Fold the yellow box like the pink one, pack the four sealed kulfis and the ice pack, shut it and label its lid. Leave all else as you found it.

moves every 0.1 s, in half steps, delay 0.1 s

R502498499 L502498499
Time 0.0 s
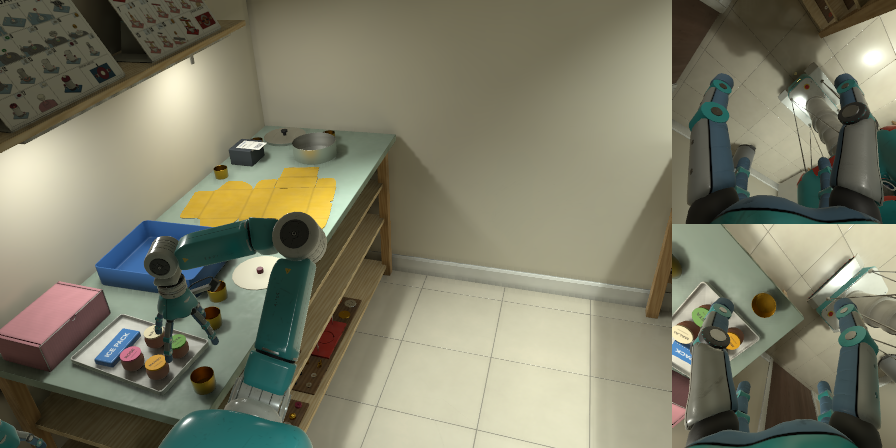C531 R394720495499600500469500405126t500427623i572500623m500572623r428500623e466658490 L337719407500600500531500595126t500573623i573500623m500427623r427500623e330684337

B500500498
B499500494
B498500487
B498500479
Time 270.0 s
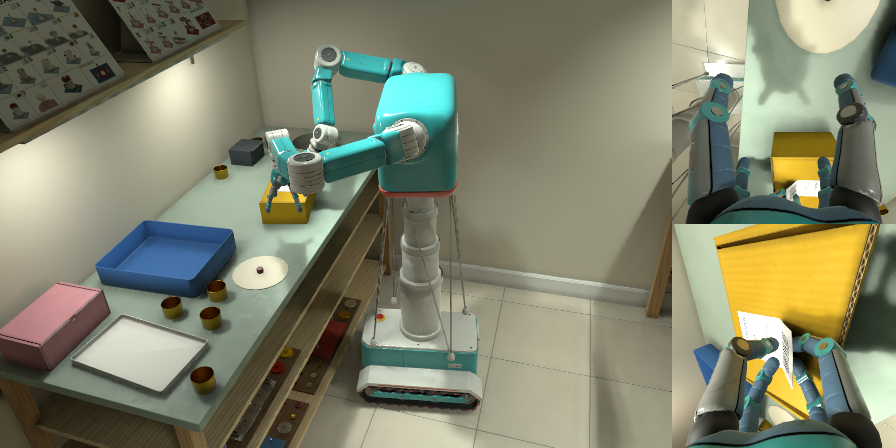C531 R440747729443582506551540424022t500483623i517500623m500518622r483500623e476652778 L437732665500600500421500438126t500573624i573500623m500427623r428500623e463675596

R530478495498500478500r499500500
R521476499498500471500m500499500
R507474500497500469500m500496499
R499474498496500472500m500495499
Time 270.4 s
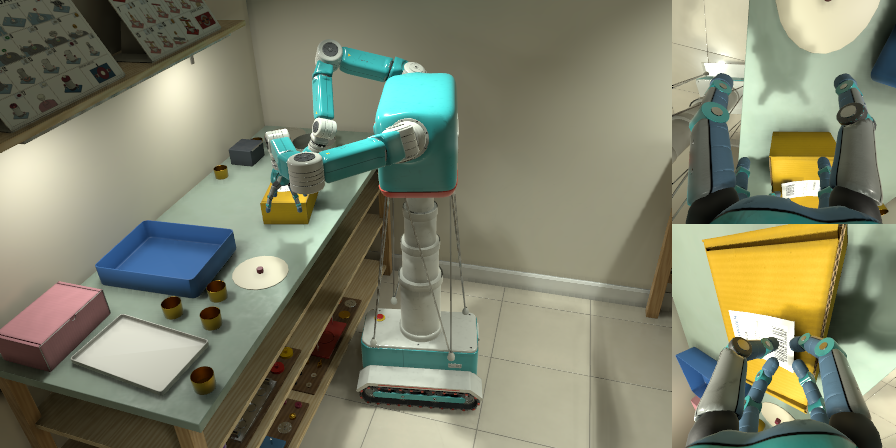C531 R446744728457590505556531423027t500483623i517500623m500523624r483500623e478648781 L437732665500600500421500438126t500573624i573500623m500427623r428500623e463675596

R499482498498500482500
hold
hold
hold
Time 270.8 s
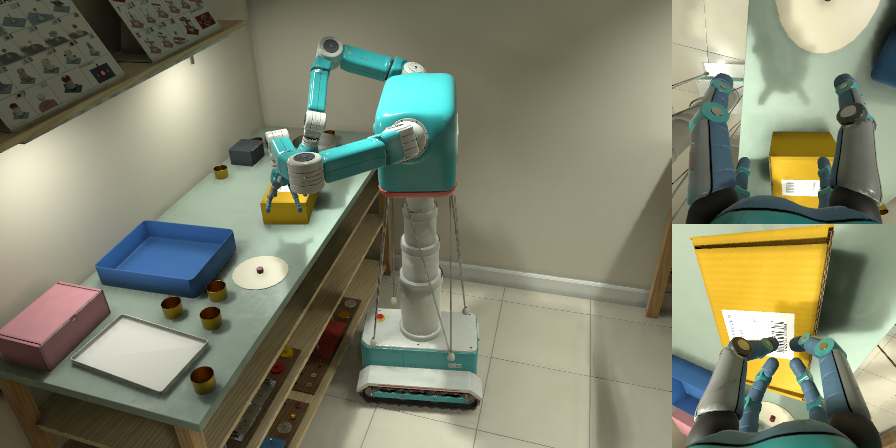C531 R446741728469595503560522423022t500483623i517500623m500518623r482500623e479647783 L437732665500600500421500438126t500573624i573500623m500427623r428500623e463675596

R488500500496520493500
R476502499492540488500
R468504499490546485500e491524494
R468504499490546485500
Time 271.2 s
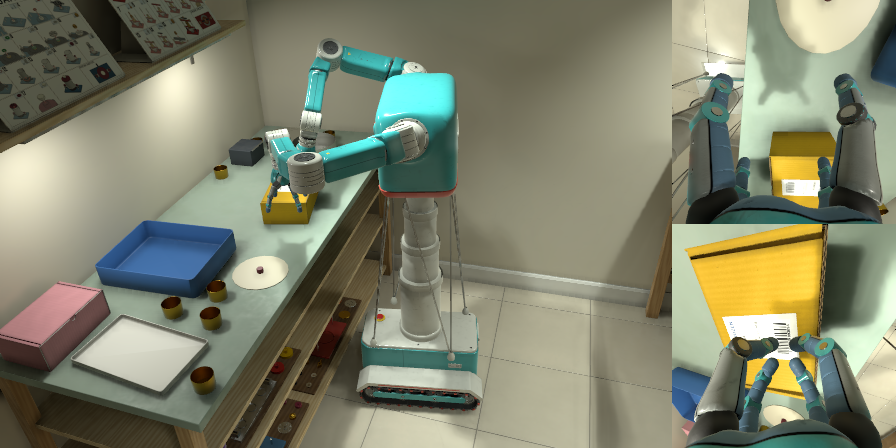C531 R443741728474596504549517414022t500483623i517500623m500518623r482500623e478650783 L437732665500600500421500438126t500573624i573500623m500427623r428500623e463675596

R470504498490548485500
R470504498490548485500
R468506499490548485500
R471512499490544488500
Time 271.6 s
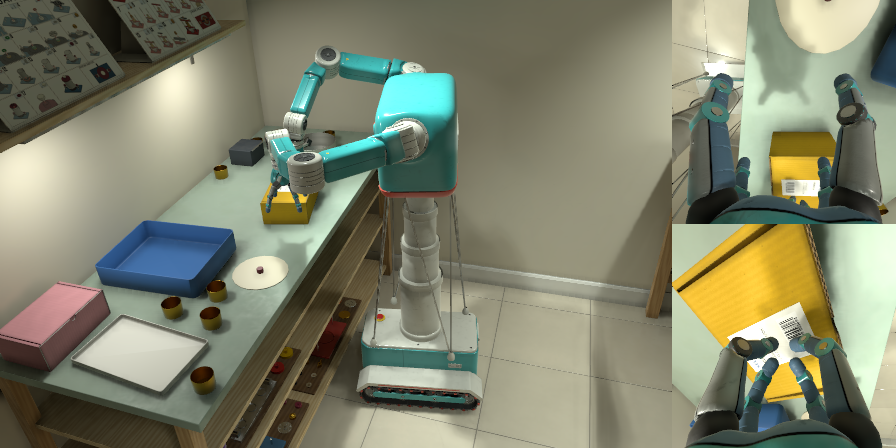C531 R437743728487599504517506402022t500483623i517500623m500518623r482500623e476656782 L437732665500600500421500438126t500573624i573500623m500427623r428500623e463674596

R481524500493532493500
R490532499497518495500
R496526500499508498500e497518492
R500516500e498508494
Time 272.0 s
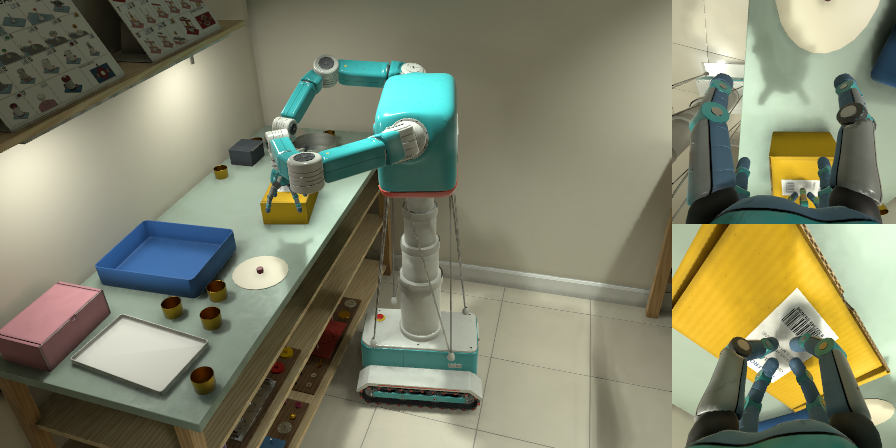C531 R432748728495600501493500400022t500483623i517500623m500518623r482500623e474664781 L437732665500600500421500438126t500573624i573500623m500427623r428500623e463674596

R502506499e500502496
hold
hold
Rt500495500i505500500m500505500r495500500
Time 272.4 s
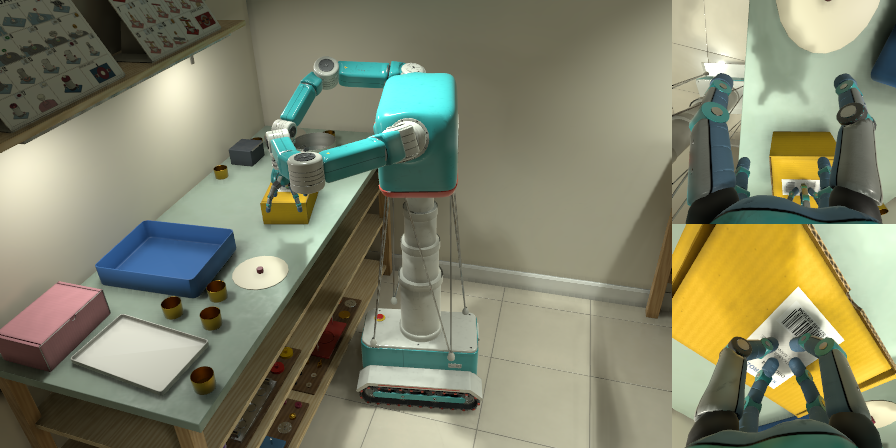C531 R432750728495600501492500400022t500483623i517500623m500517623r482500623e474664780 L437732665500600500421500438126t500573624i573500623m500427623r428500623e463674596

Rt500485500i513500500m500516500r485500500
Rt500473499i523500500m500527499r473500499
R503504501t500463498i534500500m500537498r463500498
R504506502t500460495i540500497m500542495r459500495
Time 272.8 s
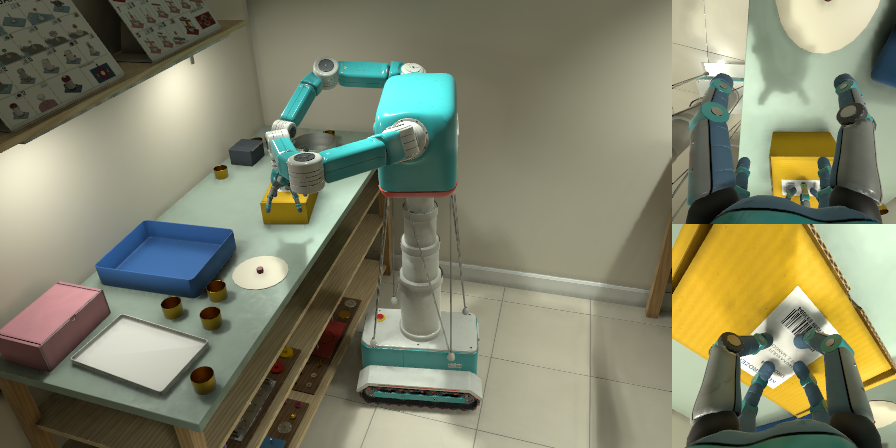C531 R432750728495600501492500400045t500470622i527500622m500528622r471500622e474664780 L437732665500600500421500438126t500573624i573500623m500427623r428500623e463675596

Rt500480499i538500496m500528497r466500494
Rt500499502i532500495m500505501r492500500
Rt500509503i518500496m500493503r507500503
R502500499t500509502i496500501m500490503r512500504
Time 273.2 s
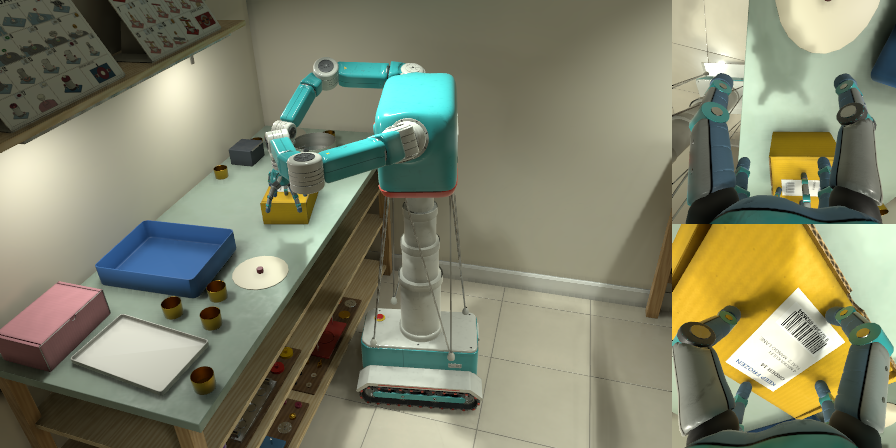C531 R432751728495600500492500400115t500437621i567500620m500565620r433500619e474665780 L437732665500600500421500438126t500573624i573500623m500427623r428500623e463675596

Rt500509502i486500505m500490503
Rt500510501i485500505m500490502r509500502
Rt500514501i482500504m500484502r515500502
Rt500517500i479500502m500478501r521500500
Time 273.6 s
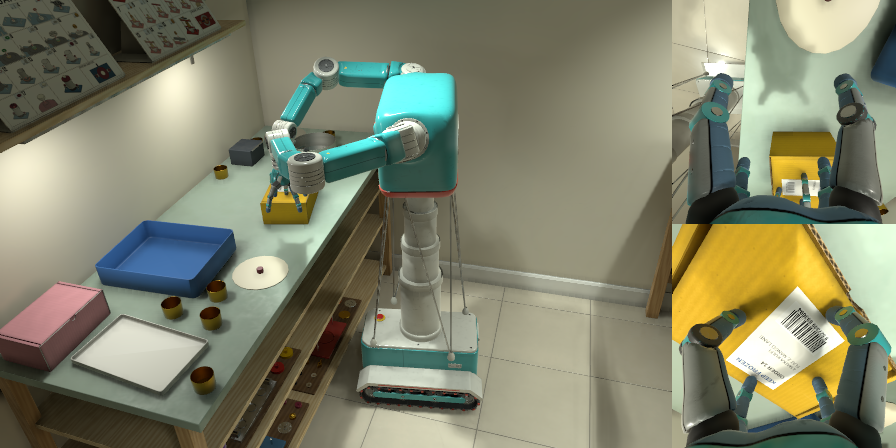C531 R432750728495600501492500400104t500442623i561500622m500559623r443500623e474664780 L437732665500600500421500438126t500573624i573500623m500427623r428500623e463674596

R500494500r518500500 L500498500 B500500500
R503474501t500501501i491500502m500493501r510500501
R506448506t500484501i504500501m500512501r496500501
R515426519500498500500t500478501i520500499m500525500r479500500
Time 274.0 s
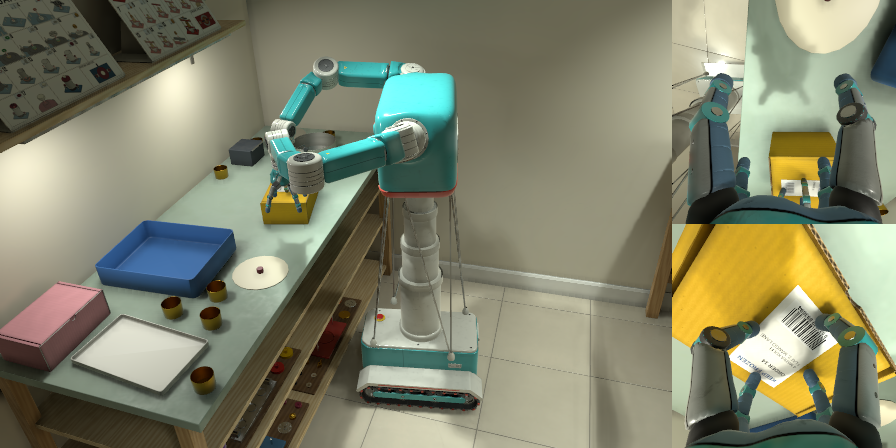C531 R431748728496600500492500400072t500457623i548500624m500542624r454500624e474663780 L437732665500600500421500438126t500573624i573500623m500427623r428500623e463675596

R522420538t500482499i519500498m500522498r479500498e517442546
R532436561t500488499m500513498r487500498e524444563
R542458577t500494499e531452578
R547472589e536464586
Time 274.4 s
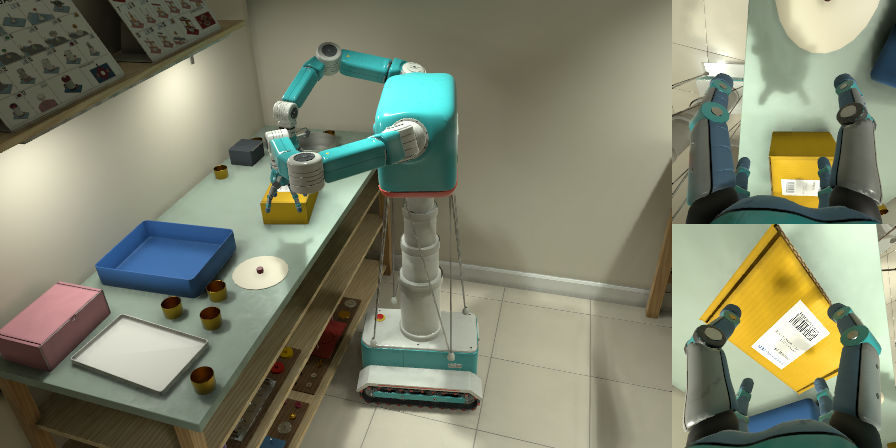C531 R436734736495600500493500400120t500434624i567500624m500566624r433500623e478652790 L437732665500600500421500438126t500573624i573500623m500427623r428500623e463674596

R548476590e542468585
R547476589e546472580
R543476582
R536482567
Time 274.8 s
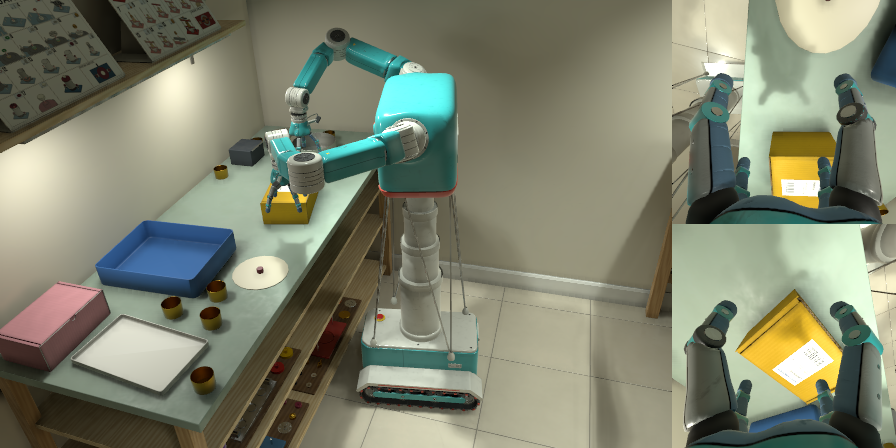C531 R446729755495600500493500400124t500431623i568500623m500568623r431500623e487645808 L437732665500600500421500438126t500573624i573500623m500427623r428500623e463675596

R527488549t500501500
R515492524
R506494506
R502496499
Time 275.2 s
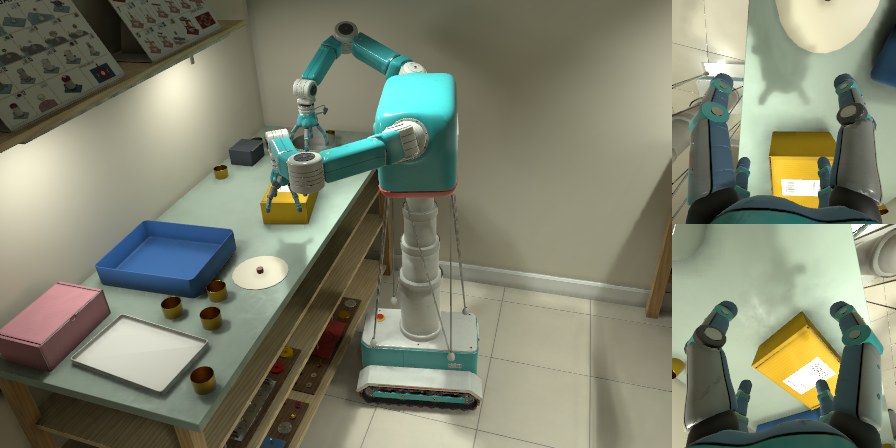C531 R451726766495600500493500400124t500431623i568500623m500568623r431500623e494643818 L437732665500600500421500438126t500573624i573500623m500427623r428500623e463675596

hold
hold
hold
hold
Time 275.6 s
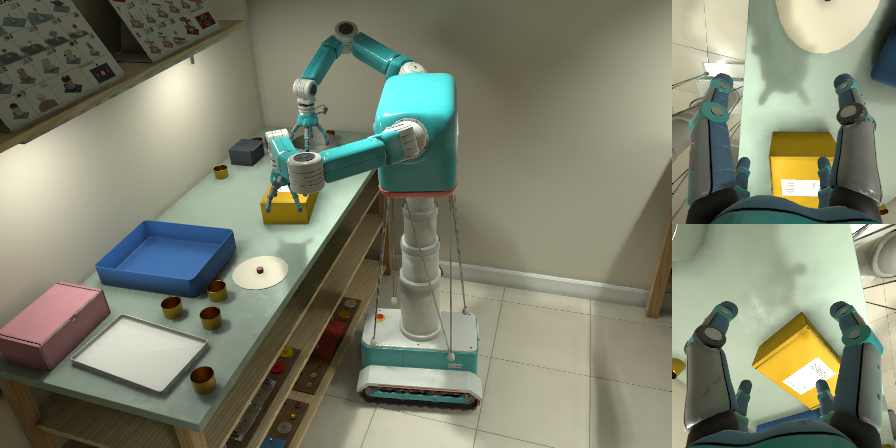C531 R451726766496600500493500400123t500432623i568500623m500568623r431500623e494643818 L437732665500600500421500438126t500573624i573500623m500427623r428500623e463675596

hold
hold
hold
hold
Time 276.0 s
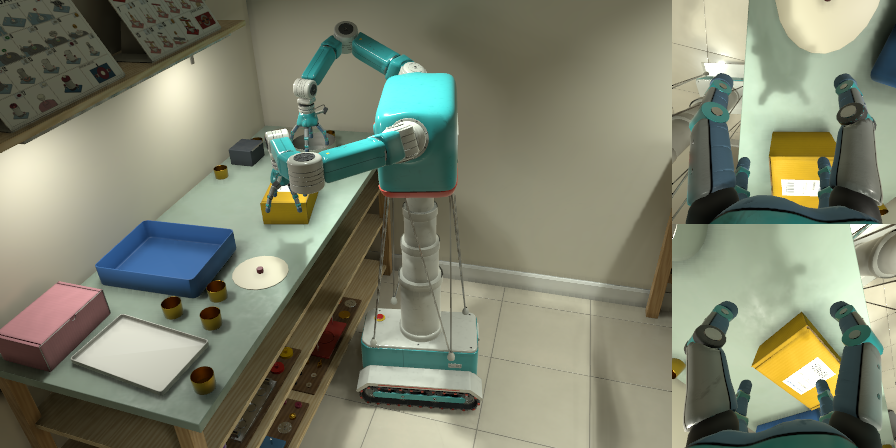C531 R451726766496600500493500400123t500432623i568500623m500568623r431500623e494643818 L437732665500600500421500438126t500573624i573500623m500427623r428500623e463675596

done
